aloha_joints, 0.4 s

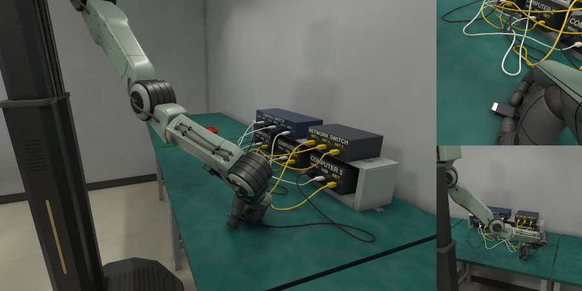R joints 60 36 39 34 -98 -91, 414 -360 797, -23 27 -94, 81 59 -3, 12, tips 22 34 128, 23 79 130, 8 52 89, -13 49 80. Torso joints 721. Base. Camera 181 -923 1211, 28 91 -30, 95 -30 -2
[1.043, 0.630, 0.686, 0.590, -1.708, -1.581, 0.11, 0.022, 0.034, 0.128, 0.023, 0.079, 0.130, 0.008, 0.052, 0.089, -0.013, 0.049, 0.080, 0.721, 0.000, 0.000, 0.000]

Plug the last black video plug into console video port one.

[1.043, 0.635, 0.668, 0.583, -1.697, -1.582, 0.05, 0.023, 0.038, 0.128, 0.024, 0.073, 0.131, 0.008, 0.053, 0.089, -0.013, 0.049, 0.080, 0.720, 0.000, 0.000, 0.000]
